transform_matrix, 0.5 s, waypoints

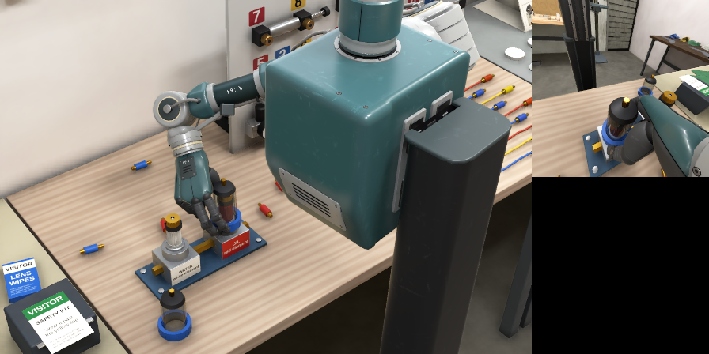R 410 -72 79, -36 -28 -89, -63 78 0, 51, tips 15 13 124, 24 80 126, 6 79 125, -10 42 56, -22 41 51. Base. Camera -480 708 1136, 55 -55 -63, -71 -71 1
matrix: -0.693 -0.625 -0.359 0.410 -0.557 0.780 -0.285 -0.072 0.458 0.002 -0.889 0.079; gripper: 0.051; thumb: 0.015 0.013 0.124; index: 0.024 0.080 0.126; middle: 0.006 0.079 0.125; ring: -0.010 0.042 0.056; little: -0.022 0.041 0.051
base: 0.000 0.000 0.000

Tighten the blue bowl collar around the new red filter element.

matrix: -0.853 0.275 -0.444 0.409 0.245 0.961 0.125 -0.077 0.461 -0.003 -0.887 0.079; gripper: 0.036; thumb: 0.018 0.042 0.118; index: 0.022 0.065 0.123; middle: 0.006 0.064 0.121; ring: -0.011 0.043 0.056; little: -0.021 0.041 0.051
